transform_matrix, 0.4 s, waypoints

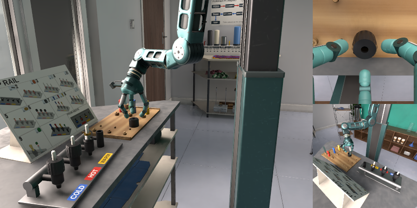R 350 -139 67, 0 0 -100, -61 -80 0, 53, tips 0 -35 152, 30 17 152, -30 17 152. Base. Camera 43 930 439, 18 -94 -29, -98 -18 -3
matrix: 0.795 -0.606 -0.003 0.350 -0.606 -0.795 0.003 -0.139 -0.004 0.000 -1.000 0.067; gripper: 0.053; thumb: 0.000 -0.035 0.152; index: 0.030 0.017 0.152; middle: -0.030 0.017 0.152
base: 0.000 0.000 0.000

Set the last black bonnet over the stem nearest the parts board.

matrix: 0.798 -0.603 -0.006 0.351 -0.603 -0.798 -0.005 -0.139 -0.002 0.008 -1.000 0.039; index: 0.030 0.017 0.153; middle: -0.030 0.018 0.152
base: 0.000 0.000 0.001
